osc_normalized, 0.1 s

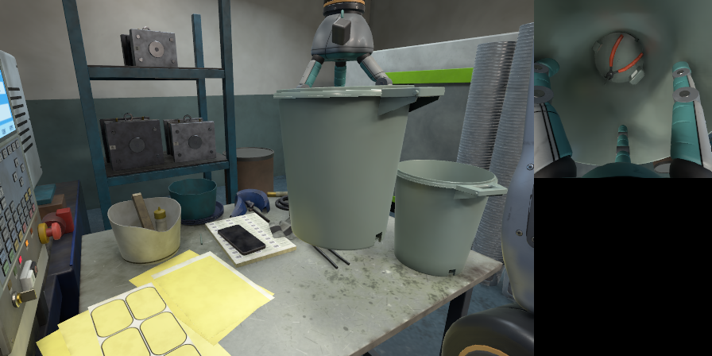R 398 -80 382, 0 0 -100, 96 28 0, 142, tips 0 -94 138, 71 41 148, -71 41 148. Camera 29 264 431, 83 -48 -29, -50 -87 -1

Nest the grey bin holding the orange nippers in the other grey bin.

[0.001, -0.098, 0.140, -0.004, -0.015, -0.046, -1.00, 0.000, 0.000, 0.000, 0.000, 0.000, 0.000, 0.000, 0.000, 0.000]
